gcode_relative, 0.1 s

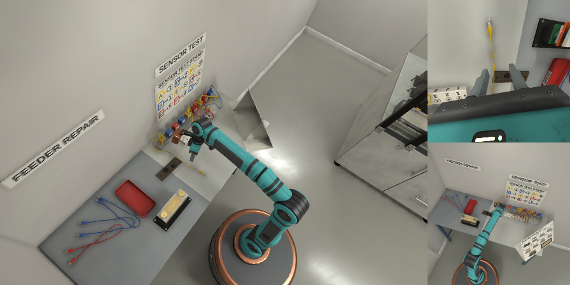R 649 5 127, -7 25 -96, -36 89 26, 44. Camera 302 538 1339, 22 -48 -85, -77 -62 15

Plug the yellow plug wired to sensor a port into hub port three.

G91 G1 X-7.4 Y0.1 Z-8.9 A-4.2 B3.3 C-1.8 S44.1
